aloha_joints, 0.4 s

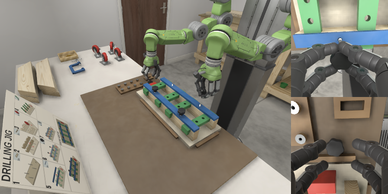R joints 9 -19 82 33 140 119 -49, 490 -259 929, 1 0 -100, -100 1 -1, 36, tips 18 -26 147, 18 26 147, -18 26 147, -18 -26 147. L joints -9 -28 93 47 59 -146 154, 457 139 1028, 1 0 -100, -7 -100 0, 0, tips 21 4 142, 18 -9 144, -18 -10 145, -18 16 146. Torso joints 797. Base. Camera 998 521 1481, -40 -68 -61, -85 52 -1
[-0.159, -0.486, 1.623, 0.821, 1.026, -2.555, 2.684, 0.00, 0.021, 0.004, 0.142, 0.018, -0.009, 0.144, -0.018, -0.010, 0.145, -0.018, 0.016, 0.146, 0.154, -0.334, 1.437, 0.575, 2.447, 2.069, -0.848, 0.29, 0.018, -0.026, 0.147, 0.018, 0.026, 0.147, -0.018, 0.026, 0.147, -0.018, -0.026, 0.147, 0.797, 0.000, 0.000, 0.000]

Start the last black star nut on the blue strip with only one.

[-0.159, -0.503, 1.633, 0.830, 1.028, -2.558, 2.687, 0.00, 0.018, 0.000, 0.140, 0.018, 0.006, 0.137, -0.018, 0.007, 0.136, -0.018, -0.007, 0.136, 0.154, -0.350, 1.449, 0.584, 2.445, 2.073, -0.850, 0.29, 0.018, -0.027, 0.147, 0.018, 0.026, 0.147, -0.018, 0.026, 0.147, -0.018, -0.026, 0.147, 0.797, 0.001, -0.001, 0.000]
